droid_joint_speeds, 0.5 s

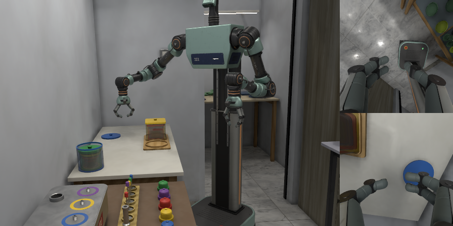R joints -11 54 97 54 -83 37, 376 -490 940, 0 1 -100, 86 -51 -1, 31, tips 0 -24 129, 12 23 130, -12 24 130. L joints -26 10 137 10 -111 98, 261 257 972, 0 0 -100, 0 -100 0, 31, tips 0 24 146, 12 -23 147, -12 -23 147. Torso joints 870. Base. Camera 1609 995 1323, -74 -65 -19, -66 75 -3

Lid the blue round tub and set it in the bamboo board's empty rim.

[0.57, -0.17, -0.86, -0.14, -0.02, -0.66, 0.76, 0.000, 0.000, 0.000, 0.000, 0.000, 0.000, 0.000, 0.000, 0.000, 0.00, 0.00, 0.00, 0.00, 0.00, 0.00, 0.76, 0.000, 0.000, 0.000, 0.000, 0.000, 0.000, 0.000, 0.000, 0.000, 0.000, 0.000, 0.000, 0.000]
